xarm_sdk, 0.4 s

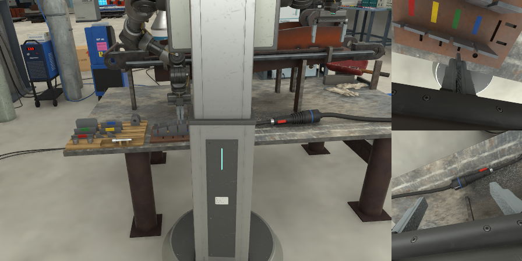R 356 -462 463, 0 0 -100, 0 100 0, 110. L 302 199 120, 1 0 -100, 17 -99 0, 5. Base. Camera -1046 3 678, 90 8 -42, 7 -100 -4
right.set_servo_cartesian([356.0, -462.4, 462.8, 180.0, 0.0, 180.0])
right.set_gripper_position(850)
left.set_servo_cartesian([301.8, 199.2, 119.5, -180.0, -0.4, 9.7])
left.set_gripper_position(39)
base.move(0.0, 0.0, 0.0)

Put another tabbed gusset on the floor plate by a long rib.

right.set_servo_cartesian([355.6, -461.5, 463.3, 180.0, 0.0, 180.0])
left.set_servo_cartesian([304.8, 193.0, 67.0, -180.0, -0.4, 7.9])
left.set_gripper_position(1)
